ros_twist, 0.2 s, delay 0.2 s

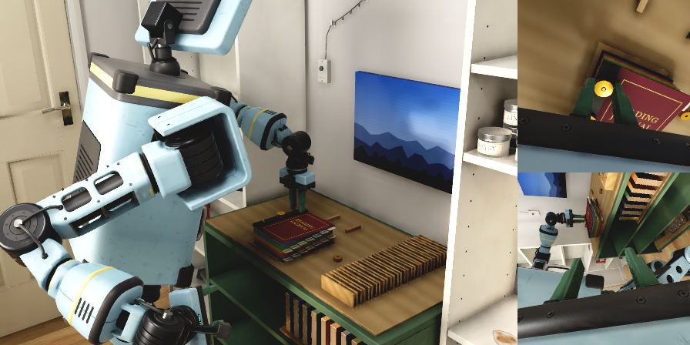R 25 -339 177, 69 65 -32, -3 -42 -91, 60. L 501 190 90, 0 0 -100, 32 -95 0, 25. Base. Camera -281 -1275 817, 38 86 -34, 91 -42 -4

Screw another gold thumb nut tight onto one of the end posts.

right_twist: {linear: {x: 0.000, y: 0.000, z: 0.000}, angular: {x: 0.00, y: 0.00, z: 0.00}}
right_gripper: {position: 0.060}
left_twist: {linear: {x: 0.000, y: 0.000, z: 0.000}, angular: {x: 0.00, y: 0.00, z: -0.71}}
left_gripper: {position: 0.000}
cmd_vel: {linear: {x: 0.000, y: 0.000}, angular: {z: 0.00}}
